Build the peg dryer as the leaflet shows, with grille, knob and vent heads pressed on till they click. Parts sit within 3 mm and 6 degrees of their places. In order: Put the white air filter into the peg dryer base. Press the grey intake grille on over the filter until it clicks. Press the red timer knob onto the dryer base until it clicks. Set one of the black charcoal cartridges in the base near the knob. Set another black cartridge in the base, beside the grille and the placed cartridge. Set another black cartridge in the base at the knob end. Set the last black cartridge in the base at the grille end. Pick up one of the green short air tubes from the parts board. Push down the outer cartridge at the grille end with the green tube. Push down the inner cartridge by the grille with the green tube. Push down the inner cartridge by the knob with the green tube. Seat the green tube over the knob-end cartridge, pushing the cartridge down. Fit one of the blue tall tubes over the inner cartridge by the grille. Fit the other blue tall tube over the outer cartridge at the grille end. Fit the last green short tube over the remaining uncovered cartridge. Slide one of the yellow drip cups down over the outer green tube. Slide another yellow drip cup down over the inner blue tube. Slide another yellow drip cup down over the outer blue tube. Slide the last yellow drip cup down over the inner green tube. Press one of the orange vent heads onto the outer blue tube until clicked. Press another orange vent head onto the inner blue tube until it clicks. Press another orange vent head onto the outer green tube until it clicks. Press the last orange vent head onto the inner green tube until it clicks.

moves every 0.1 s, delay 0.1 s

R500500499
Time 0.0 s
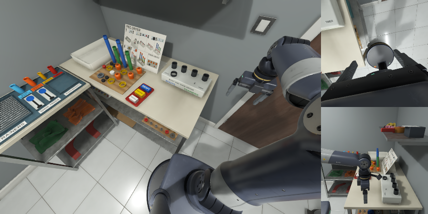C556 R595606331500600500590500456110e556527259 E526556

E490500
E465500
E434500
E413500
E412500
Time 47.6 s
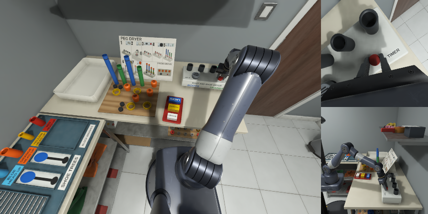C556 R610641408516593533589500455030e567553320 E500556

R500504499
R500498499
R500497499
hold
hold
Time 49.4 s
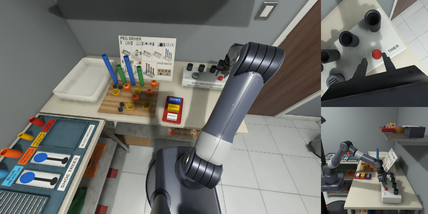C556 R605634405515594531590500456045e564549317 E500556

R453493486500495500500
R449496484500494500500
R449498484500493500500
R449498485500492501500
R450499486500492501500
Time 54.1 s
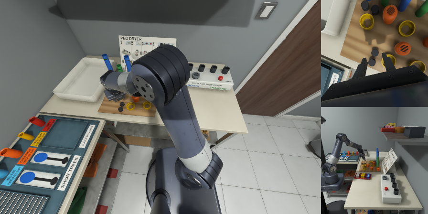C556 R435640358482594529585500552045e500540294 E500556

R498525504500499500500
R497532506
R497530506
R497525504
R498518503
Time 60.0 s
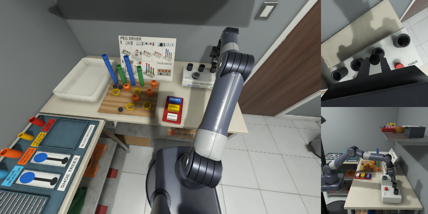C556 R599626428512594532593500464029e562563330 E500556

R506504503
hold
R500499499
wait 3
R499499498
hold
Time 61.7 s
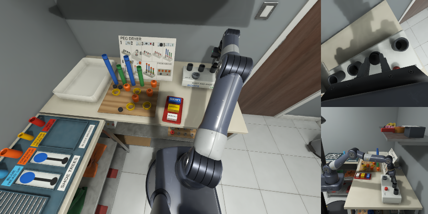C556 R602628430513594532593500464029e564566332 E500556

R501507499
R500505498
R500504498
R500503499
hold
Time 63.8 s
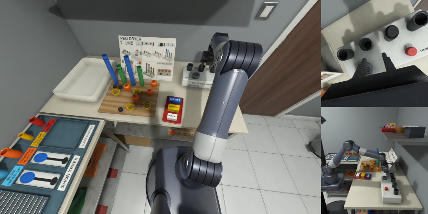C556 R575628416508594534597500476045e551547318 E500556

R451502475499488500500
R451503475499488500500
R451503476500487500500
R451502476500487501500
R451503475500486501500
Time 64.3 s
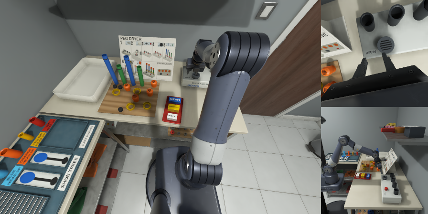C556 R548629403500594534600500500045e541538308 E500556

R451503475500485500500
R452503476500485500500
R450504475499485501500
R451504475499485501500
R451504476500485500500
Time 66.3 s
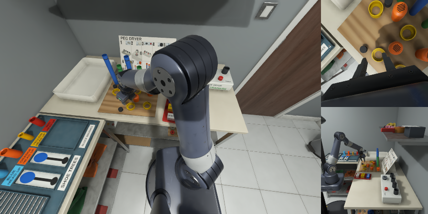C556 R445640352472594519554499584045e510535292 E500556

R478502488500496501500
R486501492
R493500496499499500500
R498499499
hold
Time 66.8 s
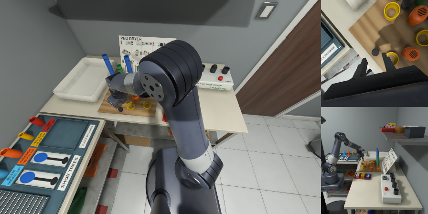C556 R435641348471594517550500587045e504537291 E500556

hold
hold
hold
R502500500
R503500500
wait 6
R498511501
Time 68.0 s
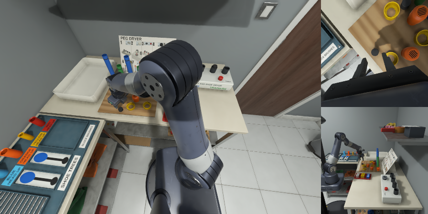C556 R436641348471594517550500587045e504537292 E500556

R495523503
R494530504
R494529503
R495524502
R497518502
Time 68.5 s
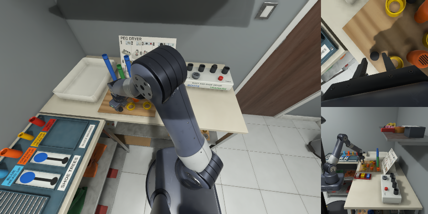C556 R433652349471594517550500587045e498542297 E500556

R499509501
R500502500501500500500
hold
R501499499
R501499499500500501495
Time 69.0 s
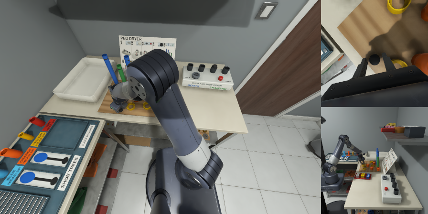C556 R432658350471594517550500587045e495545299 E500556

hold
R501499500500500500495
R501500500500500500495
R501500499500500500495
R501499499500500500495
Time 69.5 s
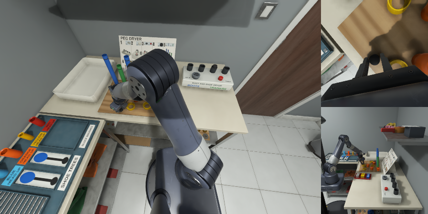C556 R432658350470594517550500587033e495545299 E500556

R501499499500500500495
R501499500500500500495
hold
R501499500500500500495
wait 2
R502489500
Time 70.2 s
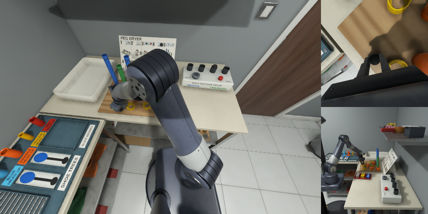C556 R432658350470594517550500587030e495545299 E500556

R504478501
R513472506500501500500
R523471513500503500500
R534472519500505500500
R540474522500507500500
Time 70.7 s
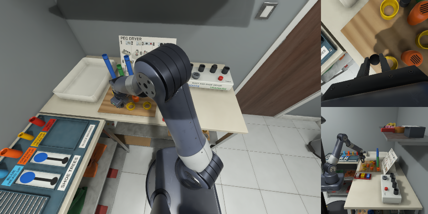C556 R437647353471594518552500586030e502540296 E500556

R543478524500509500500
R546482525500511500500
R546486526500511499500
R547488527500512499500
R548489527500513500500
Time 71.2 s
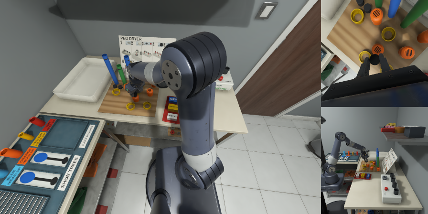C556 R463635368475594523567500574030e517534295 E500556

R548490526500513500500
R548491526501514499500
R548493526500514499500
R548493526500514500500
R548493527500515500500
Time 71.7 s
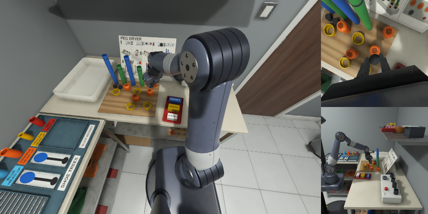C556 R486631381481594528583500557030e524534297 E500556

R548493527500515500500
R549494527501515500500
R548494526501515499500
R548494526500515499500
R548495526500515500500
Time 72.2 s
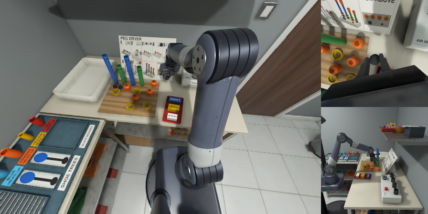C556 R515627397490594532596500528030e532536304 E500556

R548495525500514500500
R548495526500514500500
R547496525500514500500
R548496525501513499500
R548496526501512499500
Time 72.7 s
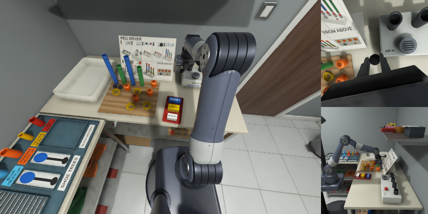C556 R539625410498594533600501504030e538541312 E500556

R548497526500511500500
R547498525500510500500
R547498524500509500500
R544500523501508499500
R539502521501507499500
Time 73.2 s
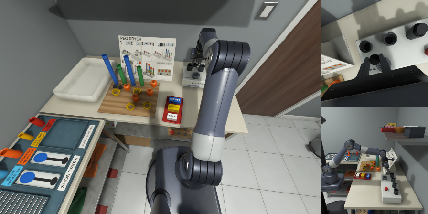C556 R564624425505594533599501484030e548551324 E500556

R531504517501505500500
R521505511500503500500
R512506506
R506504502
hold
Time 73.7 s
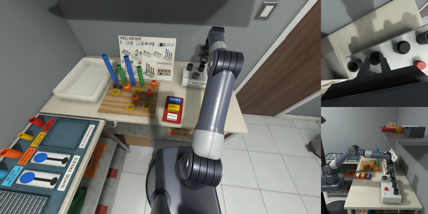C556 R580627433508594532597500476030e555563333 E500556

hold
hold
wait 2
R499499499
hold
R499499499
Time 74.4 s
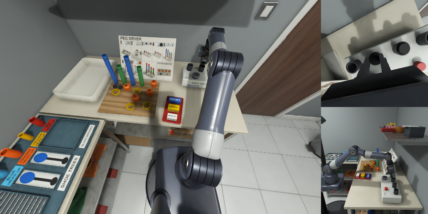C556 R580627433508594533597500476030e555563333 E500556

hold
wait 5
R500503498
R501507497
R501507498
R500505499
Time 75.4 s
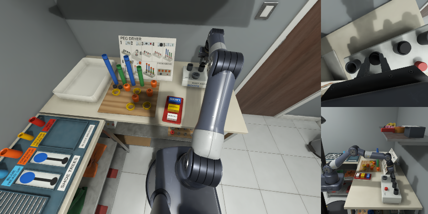C556 R580629433508594533597500476030e555563332 E500556

R500504499
R500504499
hold
hold
R500501498500500500515
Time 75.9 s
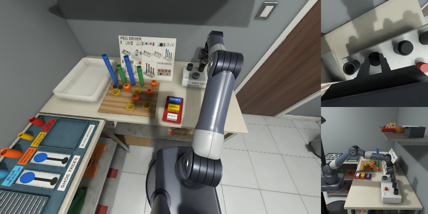C556 R580631433508594533597500476030e555563333 E500556

hold
R500499499
hold
hold
hold
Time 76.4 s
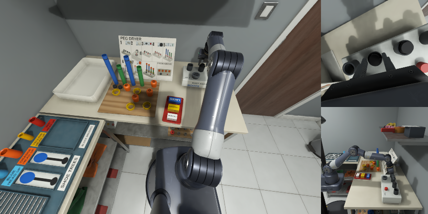C556 R580631433508594533597500476045e555563333 E500556

R498491497
R493484495
R483485490500499500500
R472492486
R462496482500497500500
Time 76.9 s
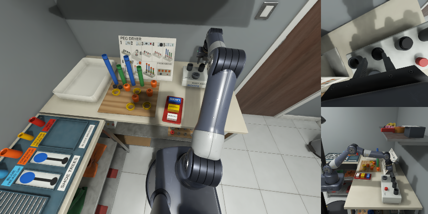C556 R574627430508594533597500477045e553559330 E500556

R456499480501496500500
R452500478501495500500
R451501478501494500500
R449503478500493500500
R450503477500493500500
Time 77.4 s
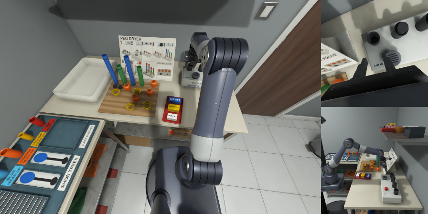C556 R549627419505594535599500486045e542547320 E500556

R451503478501493500500
R450503479501492501500
R449504479501491501500
R449504480501491500500
R449504480501491500500
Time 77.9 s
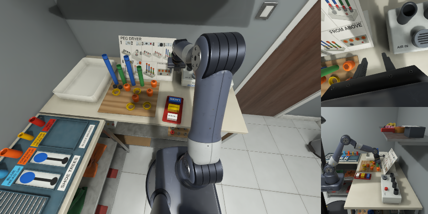C556 R522629408500593537600500501045e532540311 E500556

R448504481501491501500
R448505483501491501500
R449505484500491500500
R448505484501491500500
R447505485501491501500
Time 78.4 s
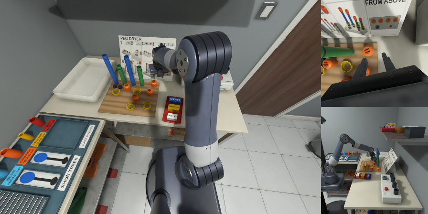C556 R490633398493592538598500519045e520539306 E500556

R448505487501491501500
R447505488501491501500
R447505489501491501500
R447505491501491501500
R447505494501492501500
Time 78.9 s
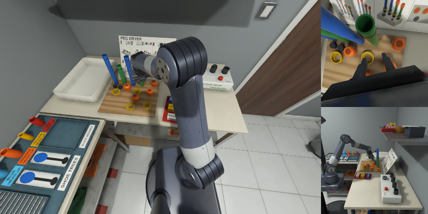C556 R463636392486592538594500534045e511542306 E500556

R447506496501492501500
R447506499501492500500
R447505503501493500500
R448505507500494501500
R451505510500494501500
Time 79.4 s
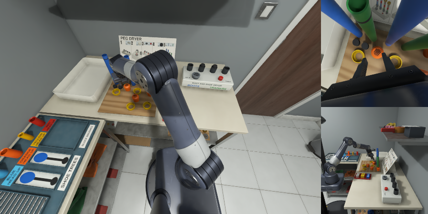C556 R433639393481591537588499547045e496552311 E500556

R459503511501496501500
R467502511501497501500
R477501509501497501500
R484501506
R492499503
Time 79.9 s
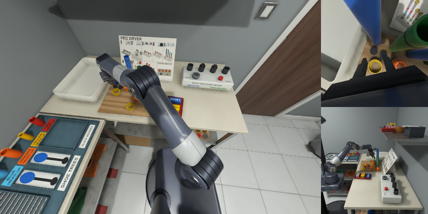C556 R415641398478591536585500553045e485568317 E500556

hold
hold
R502499499
hold
hold
hold
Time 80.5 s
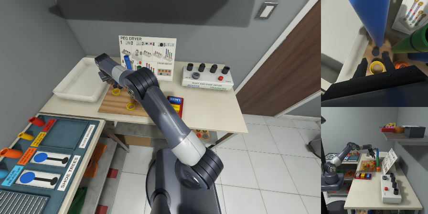C556 R413641399478591536585500553045e483570318 E500556

hold
hold
hold
hold
R502498500
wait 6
R499511502
R497523506
R496529508
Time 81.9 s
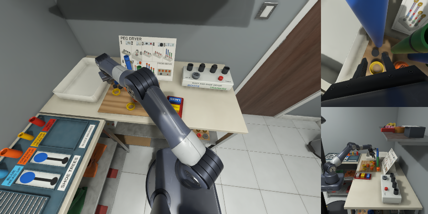C556 R413643400478590536585500553045e483571318 E500556

R495528508
R496523506
R498517505
R500507502
R500502500
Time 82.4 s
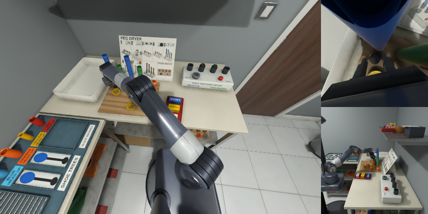C556 R411657404478591536585500553045e480583322 E500556

hold
hold
R501499499500500500495
hold
hold
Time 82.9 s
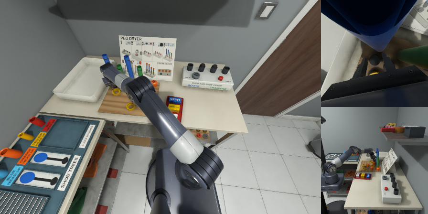C556 R410658404478591536585500553040e479584323 E500556

R501498499500500500495
hold
R501499499500500500495
R501499499
R501499499500500500495
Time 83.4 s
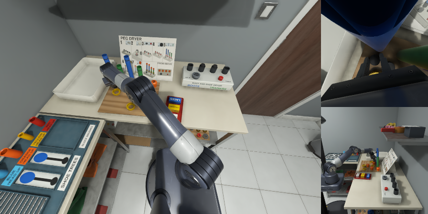C556 R411657404478591536585500553031e479584323 E500556

hold
R501499499500500500495
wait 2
R502489498
R505480497
R512476494
